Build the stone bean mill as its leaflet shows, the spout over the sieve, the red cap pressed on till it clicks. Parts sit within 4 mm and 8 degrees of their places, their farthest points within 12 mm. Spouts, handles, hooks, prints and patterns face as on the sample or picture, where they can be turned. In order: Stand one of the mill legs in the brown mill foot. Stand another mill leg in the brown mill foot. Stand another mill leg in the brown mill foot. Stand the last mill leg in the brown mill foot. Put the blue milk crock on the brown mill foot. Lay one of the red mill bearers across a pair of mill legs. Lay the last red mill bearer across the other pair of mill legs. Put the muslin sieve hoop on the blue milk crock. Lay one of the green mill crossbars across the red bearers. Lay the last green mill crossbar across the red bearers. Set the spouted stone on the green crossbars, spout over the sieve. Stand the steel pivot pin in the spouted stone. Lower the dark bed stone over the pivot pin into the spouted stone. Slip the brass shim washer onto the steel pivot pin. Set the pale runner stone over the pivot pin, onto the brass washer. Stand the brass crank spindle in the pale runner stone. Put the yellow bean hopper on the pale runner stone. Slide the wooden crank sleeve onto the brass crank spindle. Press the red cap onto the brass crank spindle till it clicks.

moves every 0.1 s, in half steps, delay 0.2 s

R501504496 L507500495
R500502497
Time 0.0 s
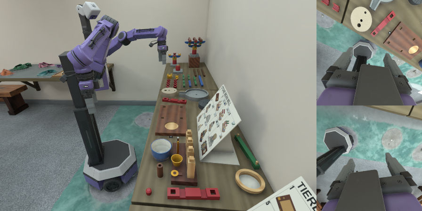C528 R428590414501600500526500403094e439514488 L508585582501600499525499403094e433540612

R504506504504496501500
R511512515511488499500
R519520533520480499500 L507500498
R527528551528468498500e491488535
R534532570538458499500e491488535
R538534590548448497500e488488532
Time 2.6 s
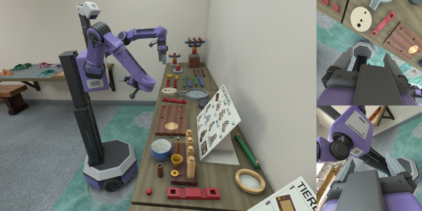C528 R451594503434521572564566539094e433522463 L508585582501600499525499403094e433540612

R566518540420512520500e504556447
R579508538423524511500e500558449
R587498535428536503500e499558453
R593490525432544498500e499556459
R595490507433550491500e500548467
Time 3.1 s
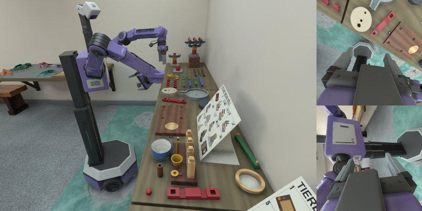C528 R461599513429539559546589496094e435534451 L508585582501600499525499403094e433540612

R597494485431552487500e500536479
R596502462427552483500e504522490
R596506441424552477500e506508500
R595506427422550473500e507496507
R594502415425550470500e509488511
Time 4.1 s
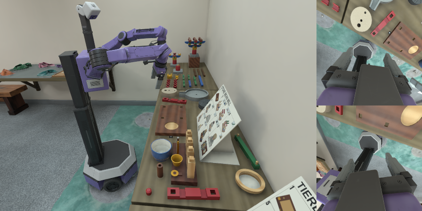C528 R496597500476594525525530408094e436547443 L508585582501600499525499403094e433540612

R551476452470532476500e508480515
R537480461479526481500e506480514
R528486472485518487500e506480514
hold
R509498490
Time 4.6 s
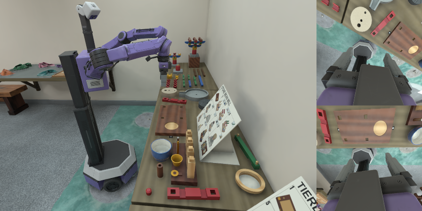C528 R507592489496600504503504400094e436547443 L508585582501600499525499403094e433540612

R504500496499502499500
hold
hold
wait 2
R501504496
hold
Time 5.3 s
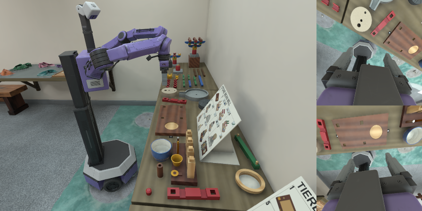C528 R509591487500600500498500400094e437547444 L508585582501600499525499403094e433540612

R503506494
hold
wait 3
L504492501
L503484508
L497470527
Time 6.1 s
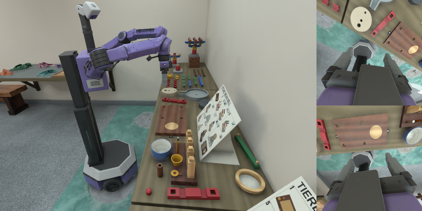C528 R509591487500600500498500400094e437547443 L508585582501600499525499403094e433540612

L489462549
L480458579501500501500
L472460604
L466468622e442444631
L461474631e437452637
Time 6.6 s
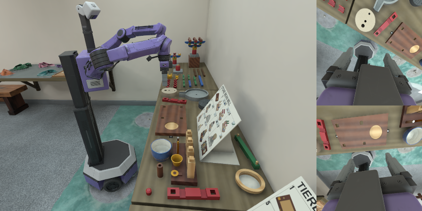C528 R509591487500600500498500400094e437547443 L506579590501600499525499403094e431535617

L461482634e434464637
L459486635e432472630
L459492635e433482623
L460496638e431492616
L460500638e433500611
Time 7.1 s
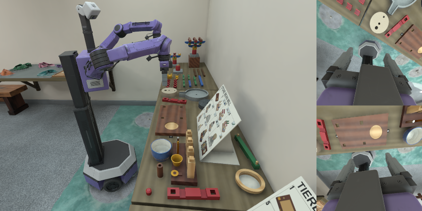C528 R509591487500600500498500400094e437547443 L498575615501600499525499403094e422527637

L460504638e434508607
L461508637501500501500e435516603
L459514635e437522597
L461520634e437528591
L462526630e441534587
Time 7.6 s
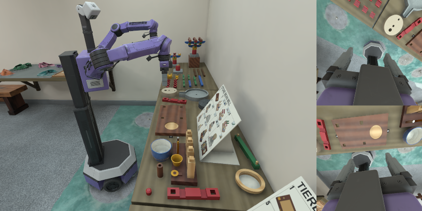C528 R509591487500600500498500400094e437547443 L490575642500600499525499403094e411526654

L467532615501500501500e448536577
L471538595e456538568
L480538568
L487534542
L493524523
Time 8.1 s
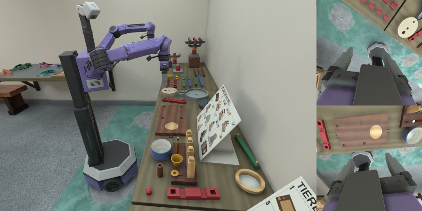C528 R509591487500600500498500400094e437548443 L484580665500600500525500403094e402530667

L498516511
L500510503
hold
hold
hold
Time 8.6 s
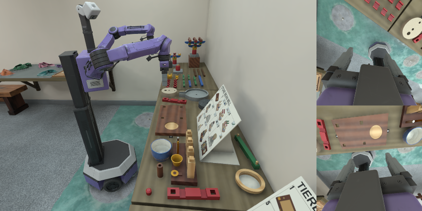C528 R509591487500600500498500400094e437548443 L482584670500600500525500403094e400532670

hold
hold
hold
L501500496
L503500494
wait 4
B499500497
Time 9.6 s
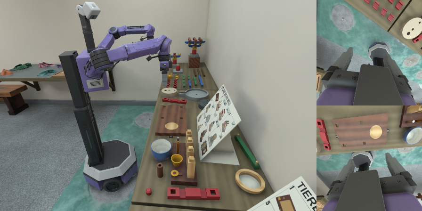C528 R509591487500600500498500400094e437548443 L482584669500600500525500403094e400532670

B496500490
B492500478
B487500465
R498500493 L500498492 B483501453
B479501442
R498500493 B476501433
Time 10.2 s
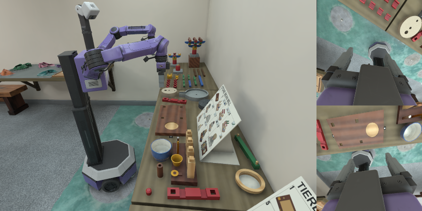C528 R503591480500600500493500400094e428547440 L486585663499600500520500402094e403532668

B472502426
R501502511 L505510512 B470502419
B468502416
B468502415
B469503414
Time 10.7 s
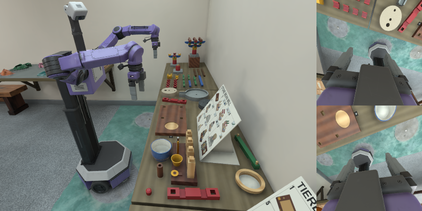C528 R469592445500600501470501404094e390545429 L494583628500600501497501400094e417534656

B470503414
B470503418
B471503425
B474502432
L506504508500500500500 B478502442
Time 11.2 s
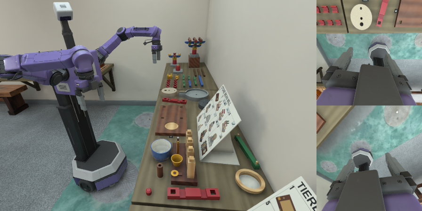C528 R418592421500600500444500417094e338544427 L496585587499600501468501405094e430535634

R514504499 L513508501 B481501450
L511508497 B485501459
B489501471
L503502503 B494501482
R507502501 B499501492
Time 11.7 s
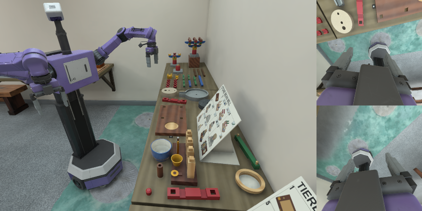C528 R380591413500600500429500430094e302544434 L489584561500600501450501413094e433535619

L509504502 B508501496
B519501493
L508504497 B531500487
R509506492 B541500479
R507506493 L508506491 B550499475
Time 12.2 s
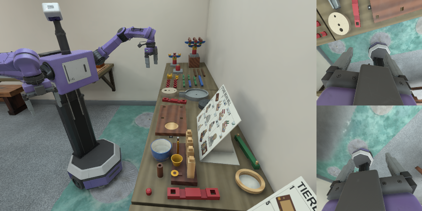C528 R376591412500600500427500432094e300544434 L489584557500600500447501415094e436535616

B558499474
B564499471
B570498470
B574498467
B576498470
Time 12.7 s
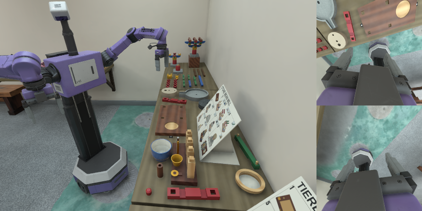C528 R388591395500600500422500437094e312544423 L510584533500600501442501419094e460535595

B576498471
B574497469
B570497471
B563498474
B557498478
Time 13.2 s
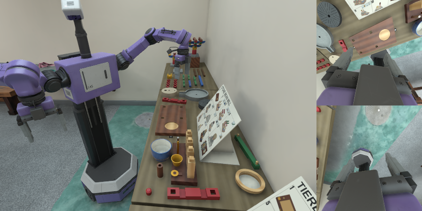C528 R403592367499600501416500445094e327545405 L539586491499600501434501425094e493534563

B549498481
B540498484
L487492512 B529499489
B519499496
hold
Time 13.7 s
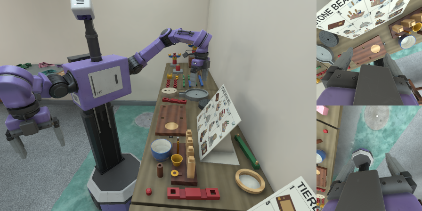C528 R410591348500600500412500452094e335546392 L556585461500600501428500431094e515533539

R499498507 L499502510 B502499507
B499499516
B499499527
R497502503 L499502504500498500500 B499499538
R501502501 B500499548
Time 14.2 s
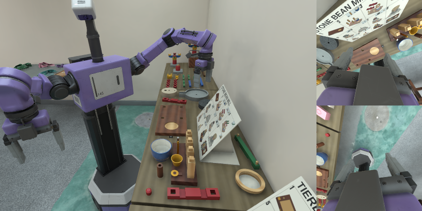C528 R414591345500600500412500452094e339546388 L558584459500600501428501430094e519533536

R502500504 B501499556
B500498564
L496500507 B500498571
R496500504 B500498577
B501498581
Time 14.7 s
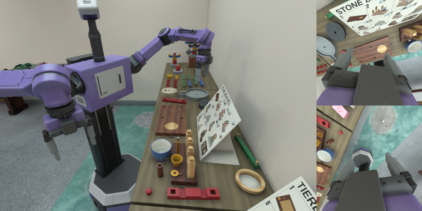C528 R440591349500600500422500438094e359546379 L564585485500600501441501419094e511533555

B501498586
L497502506 B501498588
B501498589
B501498587
B501498585
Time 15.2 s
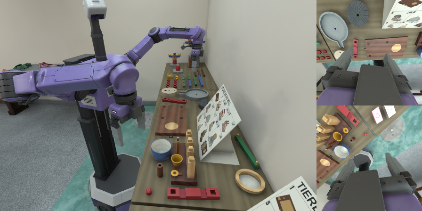C528 R482591365500600500442500418094e395546372 L561585531499600501466501406094e492533583

B500498581
L496500499 B500498577
B501498569
L496500499 B502498562
B501498554
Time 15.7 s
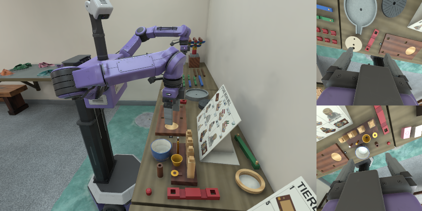C528 R517591393500600500468500405094e432546375 L546585575499600501495501400094e464533605

R496502496 B501498546
L497502500 B501498535
L496500499 B501498524
R493500496 B500498513
L498500496
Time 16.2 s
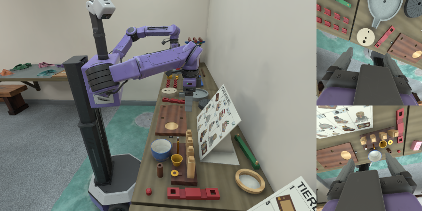C528 R534591415500600500485500401094e454546382 L531585599499600500512501401094e445533614

hold
hold
hold
hold
R494500500
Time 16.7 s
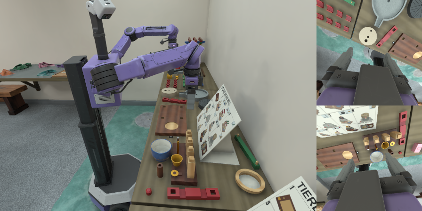C528 R536591417500600500487500401094e457546383 L529584601499600501515501401094e443533615

hold
hold
R496510502500500500460 L496502499 B500500500
R496520504500500500460
R498540509500498500466
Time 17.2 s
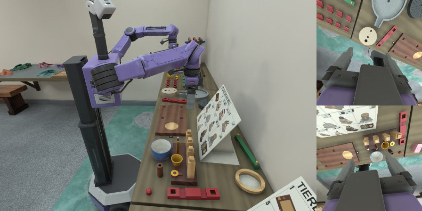C528 R536591417500600500487500401093e457546383 L529584601499600501515501401094e443533615

R498560509
R499586510
R501606511500498500500
R501620511e534530504
R501622511
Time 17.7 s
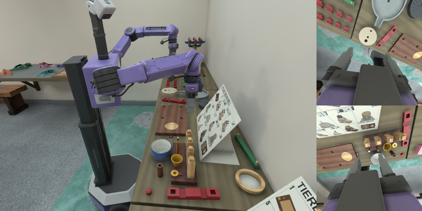C528 R537601419500600500488500401046e458548382 L529584601499600501515501401094e443533615

R499612510501498499500
R499594507
R497570506
R496548502
R496530502
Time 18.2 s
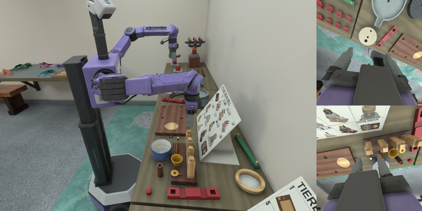C528 R538622421500600500490500401046e461554381 L529584601499600501515501401094e443533615

R494518500
hold
hold
hold
R496500499
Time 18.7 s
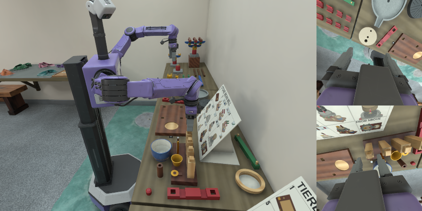C528 R538627421500600500490500401046e462556381 L529584601499600501515501401094e443533615

hold
hold
hold
hold
R492498500
R490496502
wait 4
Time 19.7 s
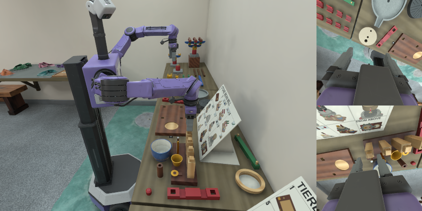C528 R537627422500600500490500401046e462556381 L529584601499600501515501401094e443533615

R496510499
R497520497497500500500
R497534497
R497544497
R497550497e528508514
R496554499
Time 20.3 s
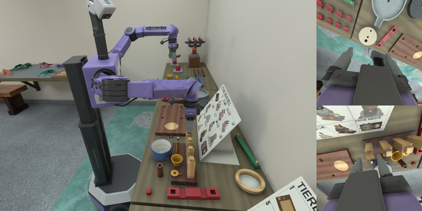C528 R537630421500600500490500401046e462556381 L529584601499600501515501401094e443533615

R496548499
R496542499
R496530499
R496520499
hold
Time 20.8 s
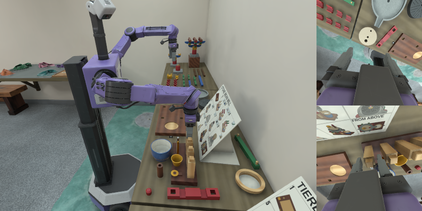C528 R537639421500600499490499401046e464558382 L529584601499600501515501401094e443533615

hold
hold
R494500500500500500460
R494500500500500500460
R494500500500500500460
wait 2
R496500499500500500471
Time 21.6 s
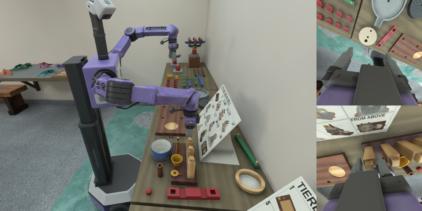C528 R537641421500600499490499401046e465559382 L529584601499600501515501401094e443533615

R497498500
R496490499
R497478500
R495460503
R493446510
R485434535
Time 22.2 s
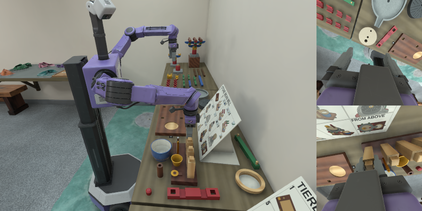C528 R537640421500600500490500401029e465559382 L529585601499600501515501401094e443533615

R478430564e521462524
R470434597
R464444621
R461456637
R458466643e557438575
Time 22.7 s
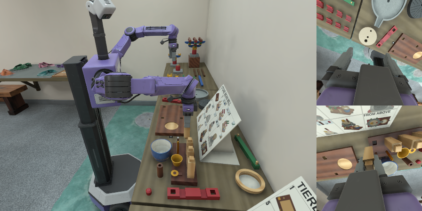C528 R535628431500600499490499401029e465554383 L529584601499600501515501401094e443533615

R457474647e560444583
R456480648e562450590
R457484650e562452599
R457488650e561456606
R456492651e559462614
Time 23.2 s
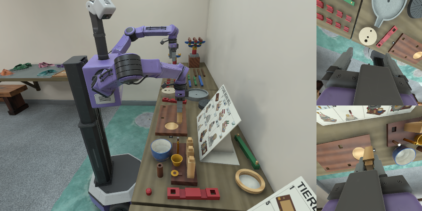C528 R528621458500600499490499401029e473542395 L529585601499600501515501401094e443533615

R457494653e555470619
R457498653e552478625
R457500653e548484629
R459504651e544492631
R457508653e539500634
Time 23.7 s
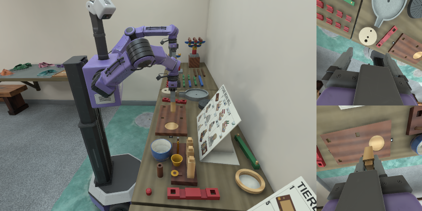C528 R521620486500600498490498401029e482533415 L529585601499600501515501401094e443533615

R459514651e533510637
R457518653e527520637
R459526648e522530638
R460534644e517540634
R466548625e515548621
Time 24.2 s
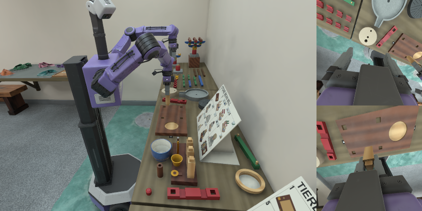C528 R513622514499600498490498401029e487531439 L529585601499600501515501401094e443533615

R472558601e514554601
R481558566
R489552536
R497538516
R499524504
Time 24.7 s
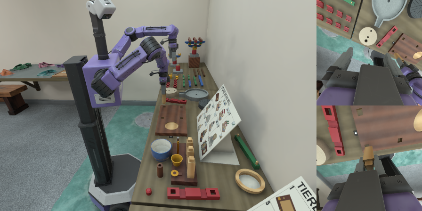C528 R508631535499600499490498401029e489537461 L529585602499600501515501401094e443533615

R499514501
hold
hold
hold
hold
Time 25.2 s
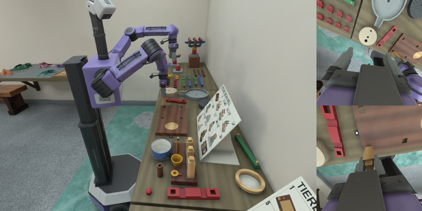C528 R508635536500600499490499401029e490540464 L529584601499600501515501401094e443533615

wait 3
R499500499
hold
hold
R499510499
R500518500
R500524500
R499526501
R497528500
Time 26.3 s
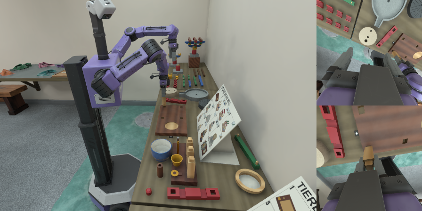C528 R508636536500600499490499401029e490540464 L529584601499600501515501401094e443533615

R496528499
R497532497500502500500e516532503
R498536496
R501538496
R501536496500500500500
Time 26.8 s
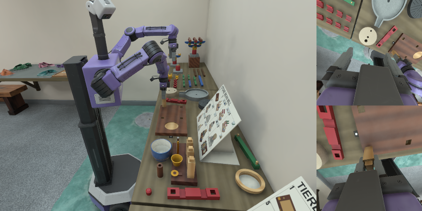C528 R508641536500600500490500401029e491542465 L529584601499600501515501401094e443533615

R501538496
R503540494
hold
hold
hold
